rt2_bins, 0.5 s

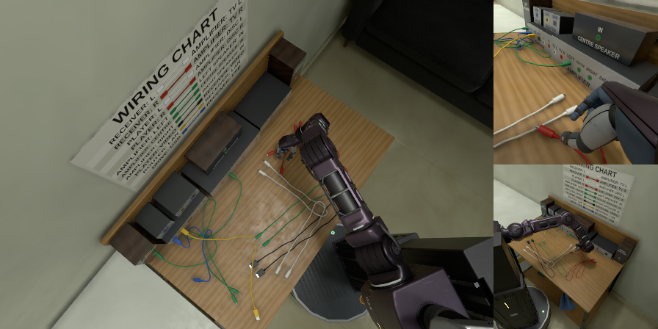R 123 -567 62, 24 44 -86, 87 -49 0, 10, tips 13 23 104, 13 55 106, 5 37 62, -8 34 56, -18 33 50. Base. Camera 379 -323 1240, -9 -23 -97, -93 38 0

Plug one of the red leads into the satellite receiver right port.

0 133 137 117 128 128 123 224 128 128 128 128 128 128 128 128 128 128 128 128 128 128 128 128 128 128
